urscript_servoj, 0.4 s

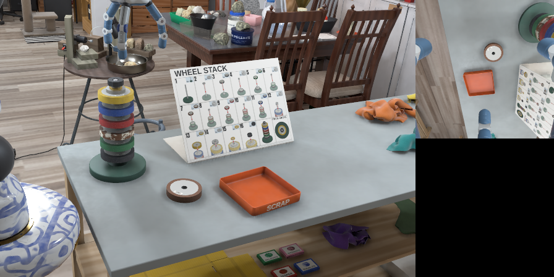R joints -19 -1 10 74 0 107 -54, 346 158 449, 0 0 -100, 12 99 0, 126, tips 0 -71 147, 62 35 147, -62 35 147. Torso joints 533. Base. Camera 477 -881 732, 4 90 -44, 100 -2 6
servoj([-0.3262, -0.0251, 0.1749, 1.2956, -0.0001, 1.8721, -0.9464])
rq_move(28)
set_thumb([0.000, -0.071, 0.147])
set_index([0.062, 0.035, 0.147])
set_middle([-0.062, 0.035, 0.147])
set_torso([0.533])
set_base([0.000, 0.000, 0.0000])

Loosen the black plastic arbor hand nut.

servoj([-0.4094, -0.0010, 0.2727, 1.3433, 0.0073, 1.8012, -0.5093])
rq_move(78)
set_thumb([0.000, -0.061, 0.147])
set_index([0.047, 0.027, 0.147])
set_middle([-0.047, 0.027, 0.147])
